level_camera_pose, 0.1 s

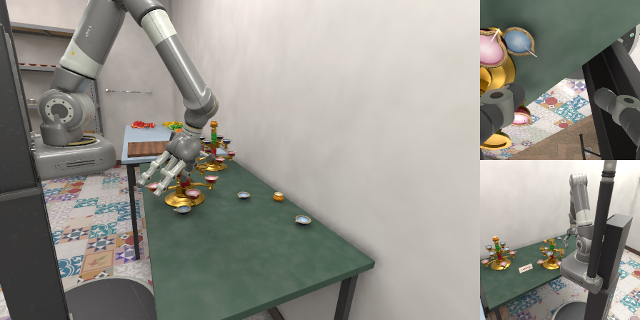R -203 294 725, -33 94 9, -40 -5 -91, 71, tips 0 -48 176, 30 124 157, 0 46 178, -30 124 157. Base. Camera 455, 1 28 96, 100 -5 0
R449574431467594509460495409071t500500500i500500500m500500500r500500500 B500500500

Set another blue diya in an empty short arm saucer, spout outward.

R448581430467591524431494428072
